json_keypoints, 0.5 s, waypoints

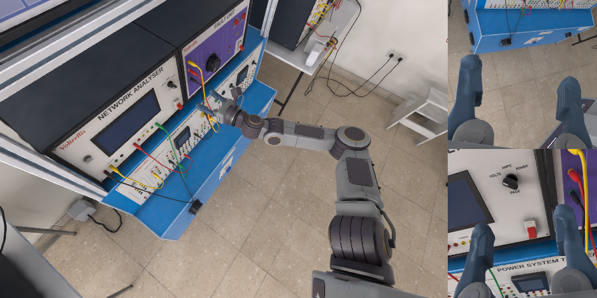R 457 -557 194, 92 -38 -6, -38 -93 0, 58. L 338 133 440, 34 -65 -68, -72 -64 25, 72. Base. Camera 340 -140 726, 4 -44 -90, -97 -23 7
{"right": {"points": [346.3, -512.2, 201.6, 471.9, -521.3, 194.3, 442.7, -593.2, 194.2]}, "left": {"points": [296.8, 210.8, 521.4, 304.6, 103.2, 451.5, 371.2, 162.3, 428.5]}, "base": [0.0, 0.0, 0.000]}

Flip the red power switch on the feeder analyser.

{"right": {"points": [392.7, -524.2, 105.2, 506.5, -560.0, 89.2, 498.8, -578.8, 89.2]}, "left": {"points": [296.8, 210.8, 521.7, 304.6, 103.2, 451.8, 371.3, 162.3, 428.8]}, "base": [-0.2, -0.1, 0.000]}
